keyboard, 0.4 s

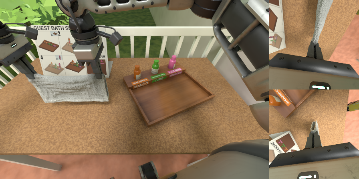R -128 246 299, 0 100 0, 2 0 -100, 4. L -368 246 297, 0 100 0, 2 0 -100, 4. Base. Head -19 48. Camera 435, 0 74 67, 100 0 0

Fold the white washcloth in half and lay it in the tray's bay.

R> d1 L> d1 B 0 0 -11.6
